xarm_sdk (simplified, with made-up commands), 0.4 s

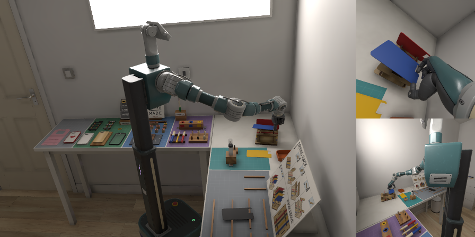R 601 -412 97, -14 -9 -99, 79 59 -16, 20, tips 18 22 108, 17 69 108, 6 45 63, -10 42 56, -22 42 51. Base. Camera -796 -1478 1115, 49 74 -46, 80 -59 -11
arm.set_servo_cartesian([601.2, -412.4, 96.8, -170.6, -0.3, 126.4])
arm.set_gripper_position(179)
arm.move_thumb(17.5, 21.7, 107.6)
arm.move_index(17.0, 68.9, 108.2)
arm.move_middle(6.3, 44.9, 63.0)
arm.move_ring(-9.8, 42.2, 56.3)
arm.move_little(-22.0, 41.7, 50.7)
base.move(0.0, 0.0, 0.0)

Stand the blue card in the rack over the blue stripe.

arm.set_servo_cartesian([605.2, -409.6, 84.7, -171.0, -0.2, 130.4])
arm.set_gripper_position(46)
arm.move_thumb(17.8, 36.7, 102.1)
arm.move_index(19.9, 53.9, 100.3)
arm.move_middle(6.4, 45.0, 63.0)
arm.move_ring(-9.9, 42.4, 56.2)
arm.move_little(-21.7, 41.8, 50.6)
